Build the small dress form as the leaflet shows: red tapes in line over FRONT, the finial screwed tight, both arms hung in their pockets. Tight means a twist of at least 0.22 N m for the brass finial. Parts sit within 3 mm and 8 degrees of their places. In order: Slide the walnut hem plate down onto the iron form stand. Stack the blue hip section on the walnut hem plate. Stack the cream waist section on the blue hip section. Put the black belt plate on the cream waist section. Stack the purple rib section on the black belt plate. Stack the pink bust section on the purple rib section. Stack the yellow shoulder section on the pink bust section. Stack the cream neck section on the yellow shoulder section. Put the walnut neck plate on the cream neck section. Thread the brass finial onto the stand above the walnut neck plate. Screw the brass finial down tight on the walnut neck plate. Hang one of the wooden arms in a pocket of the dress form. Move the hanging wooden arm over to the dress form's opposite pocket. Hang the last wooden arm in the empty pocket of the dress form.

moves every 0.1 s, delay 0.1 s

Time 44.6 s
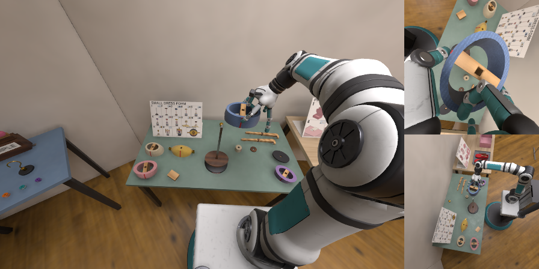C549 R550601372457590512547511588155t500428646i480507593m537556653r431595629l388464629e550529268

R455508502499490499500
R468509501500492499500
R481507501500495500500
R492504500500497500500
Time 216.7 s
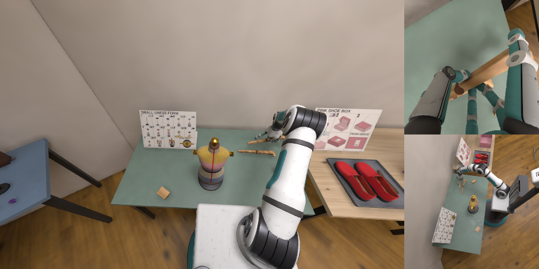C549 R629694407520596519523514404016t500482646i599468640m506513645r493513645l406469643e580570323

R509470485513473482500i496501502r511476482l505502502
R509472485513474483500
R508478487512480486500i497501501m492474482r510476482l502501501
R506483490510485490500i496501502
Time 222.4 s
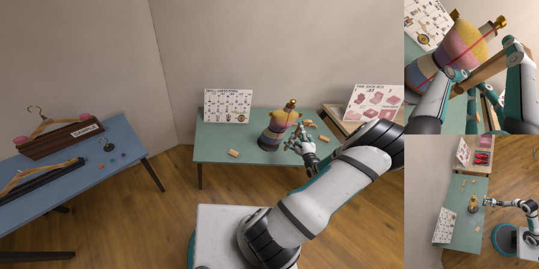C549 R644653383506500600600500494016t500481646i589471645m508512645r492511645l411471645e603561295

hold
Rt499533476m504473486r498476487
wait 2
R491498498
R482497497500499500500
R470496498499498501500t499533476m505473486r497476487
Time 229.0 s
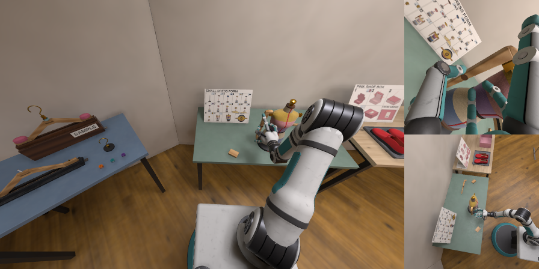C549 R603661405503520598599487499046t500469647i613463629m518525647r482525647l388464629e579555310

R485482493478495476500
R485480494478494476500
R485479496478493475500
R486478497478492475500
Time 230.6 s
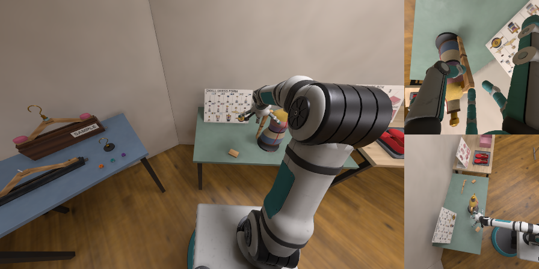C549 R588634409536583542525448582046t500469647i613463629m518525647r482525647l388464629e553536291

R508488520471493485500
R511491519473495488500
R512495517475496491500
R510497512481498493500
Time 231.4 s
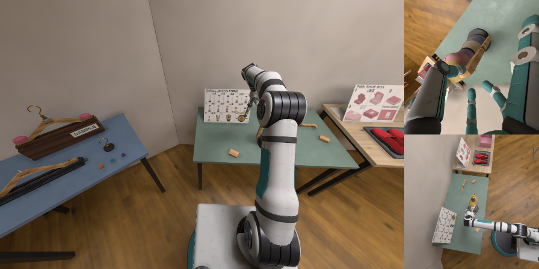C549 R594629419555584497506500600046t500469647i613463629m518525647r482525647l388464629e552557320

R501499499
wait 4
R502499499
hold
hold
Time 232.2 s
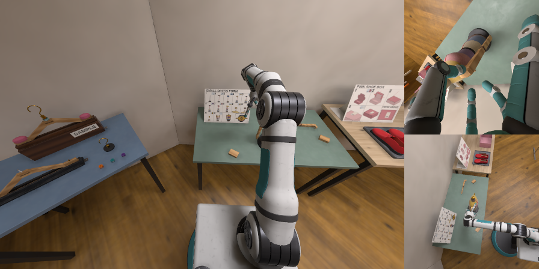C549 R595629419555583497506500600046t500469647i613463629m518525647r482525647l388464629e552557321

R501500498
hold
hold
R503502499
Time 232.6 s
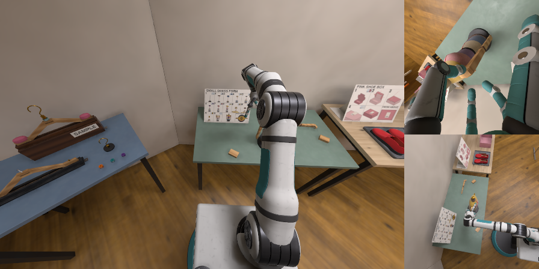C549 R595629419555584497506500600046t500469647i613463629m518525647r482525647l388464629e552557321

R505506498500499499500
R507510498
R508511498500499499500
R509511498500500498500
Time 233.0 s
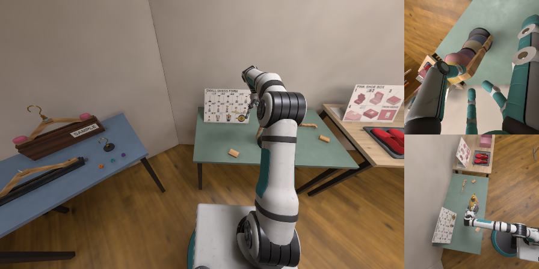C549 R597632419556583497505500600046t500469647i613463629m518525647r482525647l388464629e553558321

R508511498
R508512498
R509511498500499500500
R509511498
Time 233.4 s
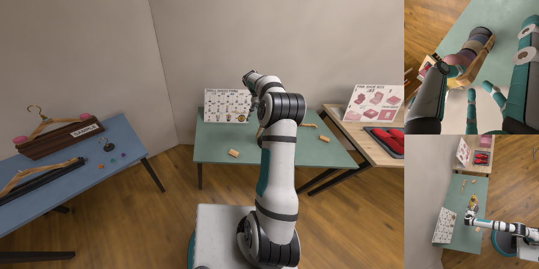C549 R600637419557582497505500600046t500469647i613463629m518525647r482525647l388464629e554559322

R508510498
R507510498
R507509499
R505507499
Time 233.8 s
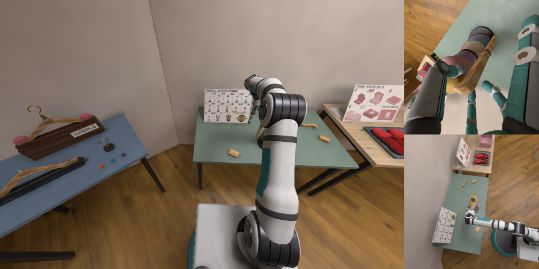C549 R603642418557582498505500600046t500469647i613463629m518525647r482525647l388464629e555560323

hold
hold
hold
R501499499t500501500m500499500r501499500
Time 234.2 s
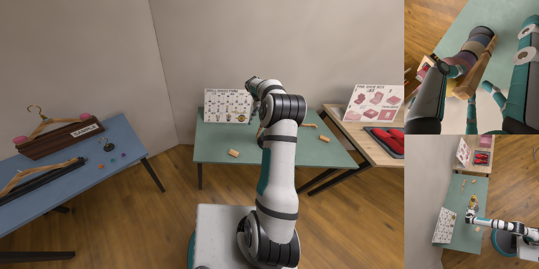C549 R604644418557582498504500600046t500469647i613463629m518525647r482525647l388464629e556561323

Rt500505500m497496500r503496500
Rt500506500m497495500r503495500
Rt500506500m497495500r504495500
Rt500506500m496495500r504495500
Rt500506500m496495500r504495500
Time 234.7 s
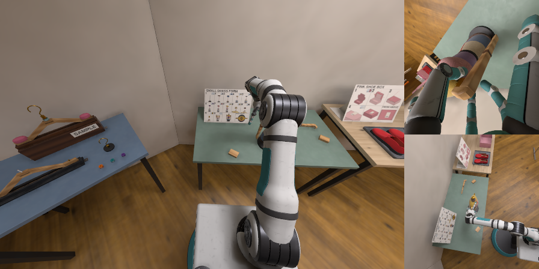C549 R604644418557582498504500600035t500475647i613463629m516521647r485521647l388464629e556561323

Rt500506499m496495499r504494499
Rt500506499m496495499r501498499
Rt500503500m496495500
Rt500506497m497495497r505493496
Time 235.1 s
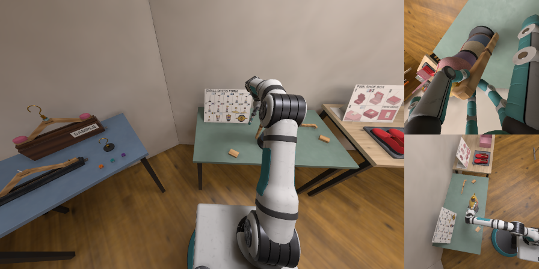C549 R604644418557582498504500600024t500481647i613463629m511516647r488517647l388464629e556561323

Rt500518489i497501503m491486490r512483490l504501503
Rt500528479i494502505m486479482r516476482l506502505
Rt500530478i494502505m485478482r515476482l506502505
R500495498i494502505m487478483r512476483l506502505
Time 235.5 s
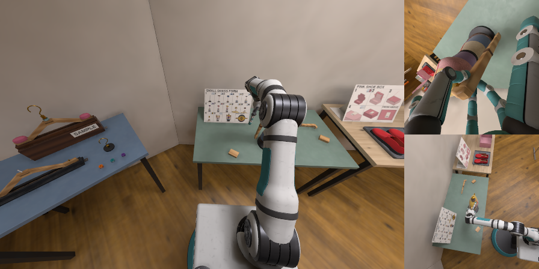C549 R604644418557582498504500600018t500483646i610464632m509514645r493515646l391465632e556561323

R500490498i494502505r511476483l506502505
R500485499i494502505m489477483r510475483l506502504
R500483499i494502504l506502504
R500478499m489476483r509475483l507502504
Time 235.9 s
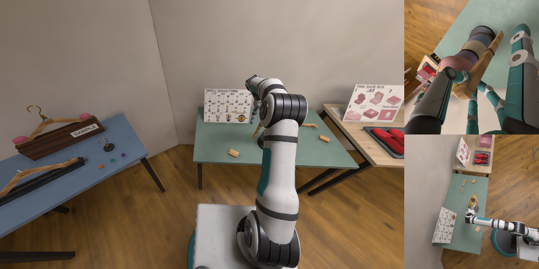C549 R604641418557582497505500600017t500483646i602467638m508515645r494515646l399467638e556560322

R500473499501500499500m487478483r512476482l507502504
R498469498i496501503l507502504
R497464497i494502503r510477483l505502503
R490465490500504500500i496501502l505502503
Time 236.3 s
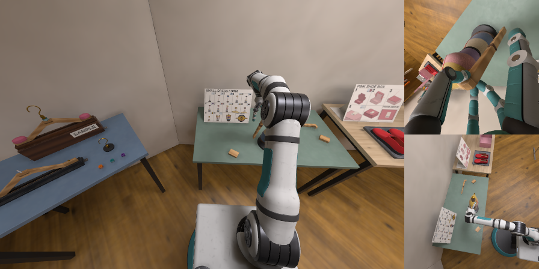C549 R605635417557582497505500600016t500483646i599468641m508514645r497515645l406469642e555558320

R484482479499509501500t500522482i500500499r509481485
R482517468498513502500t500513490i498501501m487488488r510486488
R481531461498517502500t500486509i519494486m502508505r495506505l477492484
R481531454499520501500t500490509m500506506r497504506l477492484
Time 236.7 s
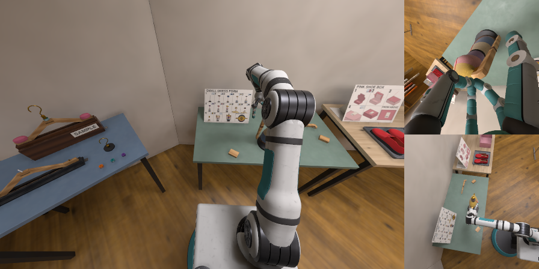C549 R599628411556583491516500599000t500497638i594469643m507505641r496506641l410471645e554554317

R482526450500522500500t500493507r498503504
R485524446500524501500t500501503m498500502r501499502
R489521446501525501500t500505500m497496500r503496500
R495513465501517501500t500505500m497495500r503496500
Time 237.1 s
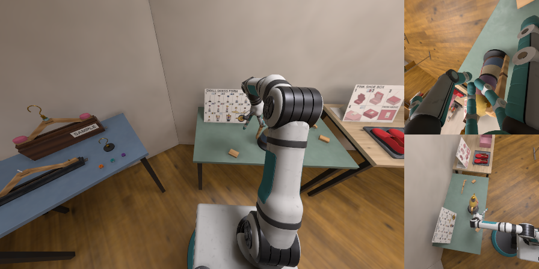C549 R591640390550583474546500589009t500488647i612464630m508511647r493510647l388464630e552549312

R499505487500507501500t500505500m496495500r504495502
Rt500504500m495494501r505495501
Rt500512493i498501502m491490492r509490492l502501502
Rt500524483i495501504m484480483r517479483l505502504
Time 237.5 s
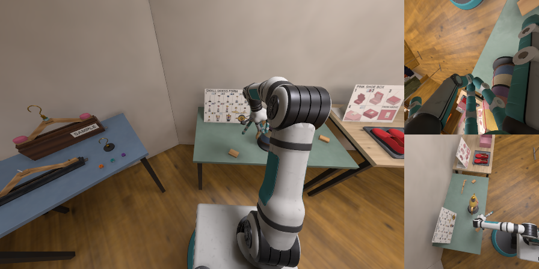C549 R590644381545583468559500581001t500493647i613463629m507507649r494506650l388463629e552547310

R500497500500499500500t500524481i495502505m483480481r518479482l505502504
R499492506501495500500t500509491i498500502m491492491r509491491l502500502
R497485515501491500500t500485499i502499498m506512500r495510497l497499498
R494476526501485499500t500474501i504499496m511519500r488520499l496498496
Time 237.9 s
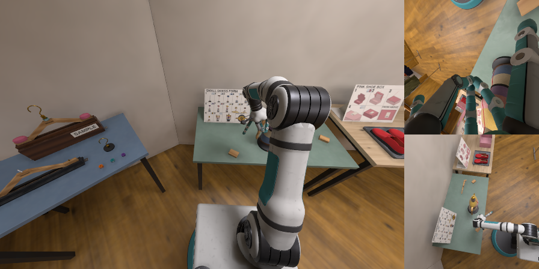C549 R589643382546584469556499583000t500496645i609465633m506505648r494504649l392465633e552547309

R494470535501480499500t500479502m512520500l497499497
R497470544501477498500t500484502m509514500r490515501
R504476549501476498500
R511488549500477498500t500496501m502503500
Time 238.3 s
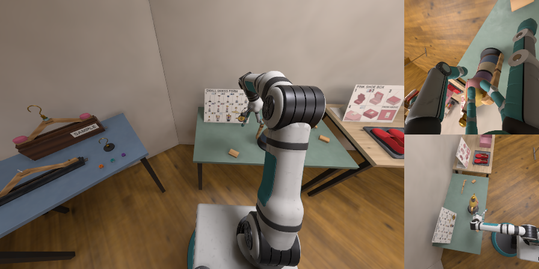C549 R588631397553583484533498595040t500472646i609465632m517523647r484522648l388463629e550547311

R516497542499481498500
R515502529499487499500t500501500m500499500r500500499
R510502517500492499500
R506501507
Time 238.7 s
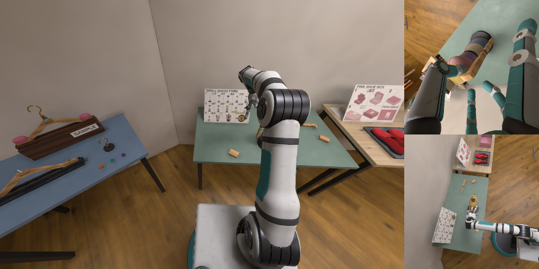C549 R593629415557582497506499600047t500468647i610465632m519526647r481525647l388463629e551554318

R503500502500499500500
hold
hold
hold
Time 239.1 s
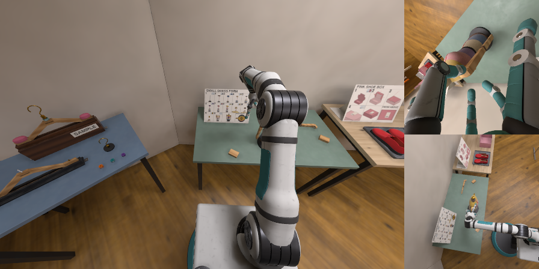C549 R594629418558582499502500600046t500469647i610465632m518525647r482525646l388463629e551555319

hold
R504504498
R507509499
R509511499500499500500
R509510499
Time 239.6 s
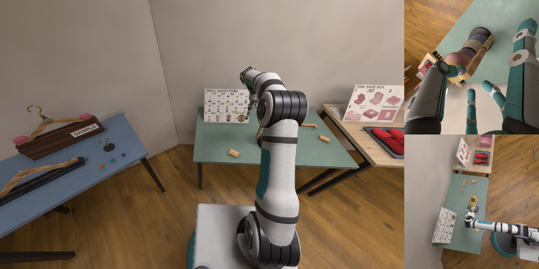C549 R595631418558582499503500600046t500469647i610465632m518525647r482525646l388463629e552556320

R509510498
R509511499501500500500
R509511499
R509511498
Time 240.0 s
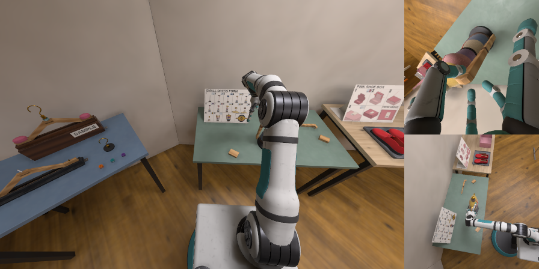C549 R599636418558581500502499600046t500469647i610465632m518525647r481525646l388463629e553557320

R509510499
R509510499
R508509499
R507508499
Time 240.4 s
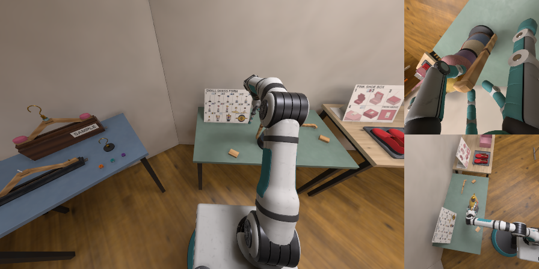C549 R602641418558582500502499600046t500469647i610465632m518525647r481525646l388463629e555558321

R504505499
hold
R501499498
hold
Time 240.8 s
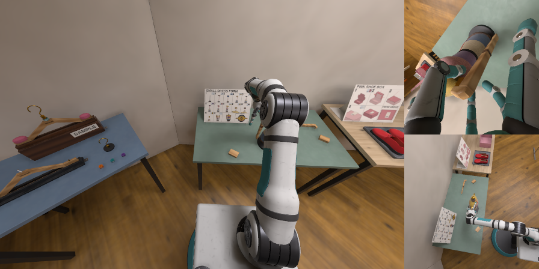C549 R604644418558581500502499600046t500469647i610465632m518525647r481525646l388463629e555559322

Rt500511500i502499498m494493500r505494501
Rt500511502m495494501
Rt500511502m495494501r505494501
Rt500512500m495493500r505493500
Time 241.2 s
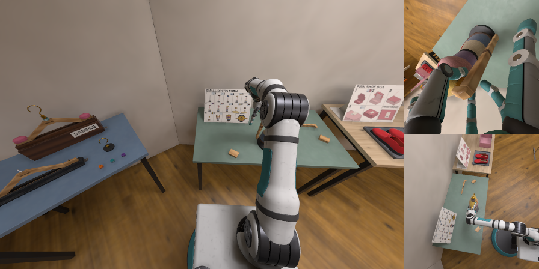C549 R604644418558581500502499600034t500477647i609465633m515521647r484522647l388463629e555559322

Rt500512498m495493500r505493500
Rt500514497m495493500r505493500
Rt500518494r504493500
Rt500521491m497492499
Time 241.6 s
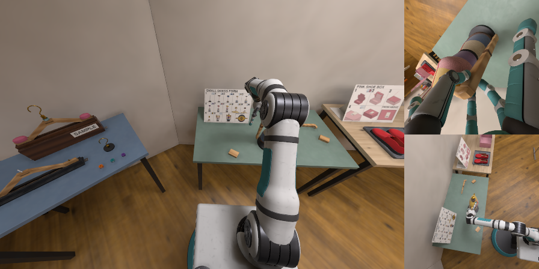C549 R604643418558581500502499600023t500484650i609465633m512518650r488518649l388463629e556559322

Rt500527485m499491499r503492499
Rt500530480m500488499r502490499
Rt500529480m500486497r502489498
Rt500526480
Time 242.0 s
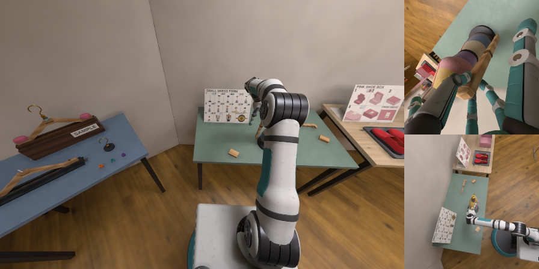C549 R604643418558581500502499600023t500488650i609465632m511521653r488520653l388463629e556559322

hold
hold
R502499499500497500500
R502499497500494500500
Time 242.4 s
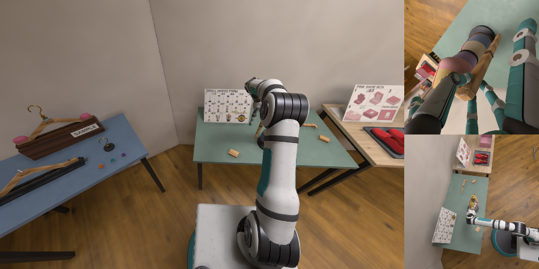C549 R604644418558582500502499600023t500489648i609464632m510522654r488520654l388463629e556559322

R501499497
R501498498
R501494499
R501489499
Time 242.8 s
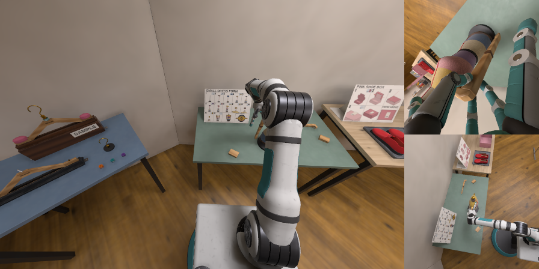C549 R604644417558581503497498600024t500490647i609464632m510523654r487521654l388463629e555556320

R501485499
R501482500
R501480500
R500481501
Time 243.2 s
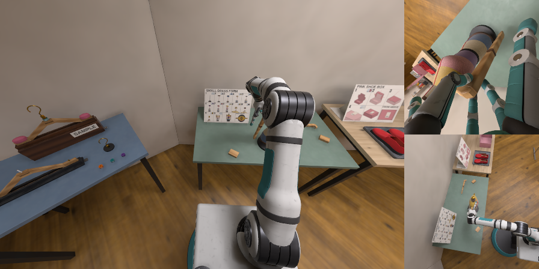C549 R604640416557582502497499600025t500491646i610464632m516523655r489523654l388463629e555555318

R499481500
R499486500
hold
hold
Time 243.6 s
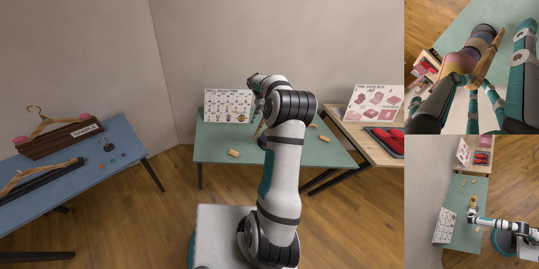C549 R604636416558582503497499600026t500492646i610464632m516524655r489523654l388463629e555554317

R500500500t500500501m495487496r503490497
R500502500t500500501i501500500m499495499r500496499
R500503500t500500499m500501500r500501500
R501505499t500502498m501502500r499502500
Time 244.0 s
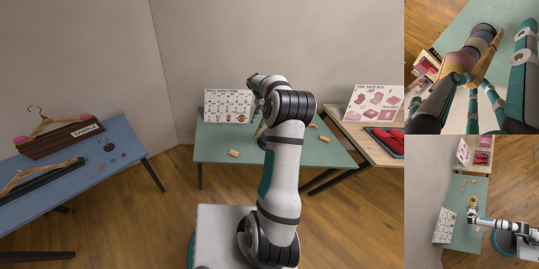C549 R604637417558581503497499600027t500488648i610465632m516523655r489522654l388463629e555555318

Rt500502498i499500501m502502499
Rt500501499i500499500m502501499r499501499
R501501500500501500500t500498499m503502499r498503499
R502501501t500493499i501500499m502500497r497501497
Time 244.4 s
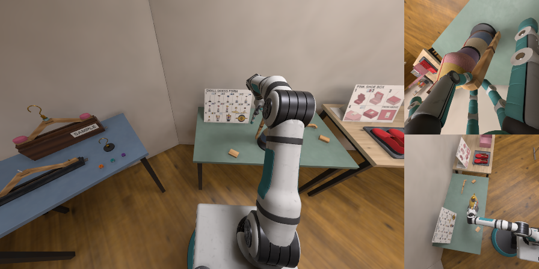C549 R604638417558581503497499600030t500489647i610464632m517526654r489524653l388463629e555555319

R502500501500502500500t500489499i502500498m499497495r498498496
R503499501500503500500t500487500i503500498m498496495r498497496
R502500501500503500500t500489500i502499498m500499496r497499496
R502500501500503500500t500490501m502502498r495503498
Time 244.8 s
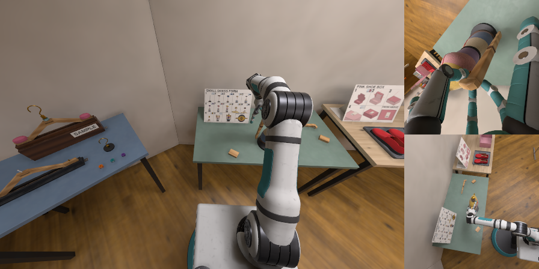C549 R605638418558581501500499600036t500476646i612464630m516522649r486522649l388463629e555557320

Rt500494501i501500499m502503499r496503499
Rt500498500i501500499m501502499
hold
Rt500501500
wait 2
Rt500503500m498497500r503496499
R501499500t500505500m497496500r504495499
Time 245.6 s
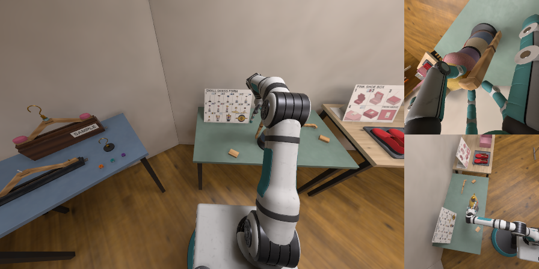C549 R605638418558581499502499600045t500470647i613463629m518525647r482525647l388463629e556558321

Rt500505500
Rt500505500m497496500r503496500
Rt500505500m497496500r502496500
Rt500505500m497496500r502496500
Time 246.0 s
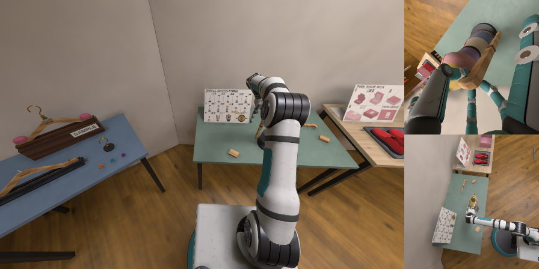C549 R605638418558581499502499600032t500476647i613463629m514520647r486519647l388463629e556558321

Rt500505500m497496500r503496500
Rt500505500m497495500r503496500
Rt500503500m497495500r502498500
Rt500502499m499498499r501498499
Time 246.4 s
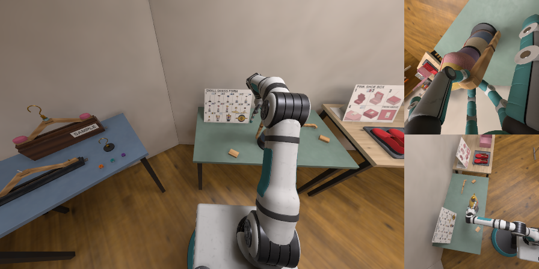C549 R605638418558581499502499600023t500481647i613463629m512517647r488516647l388463629e556558321

Rt500506497i497501503m498496497r503496497l503501503
Rt500509494i494502505m496494495r504493495l505502505
Ri494502505r504493496l506502505
Rt500510495i494502505m496493496l506502505
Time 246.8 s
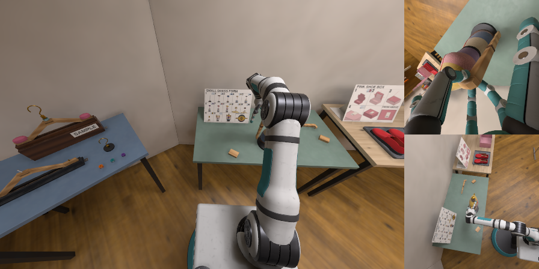C549 R605639418558581499502499600021t500482646i609465632m510516646r490515646l391464632e556558321

Ri494502505l506502505
Rt500509496i494502505r503493497l506502505
Ri494502504m497493497l506502504
Ri494502504m498493497l506502504
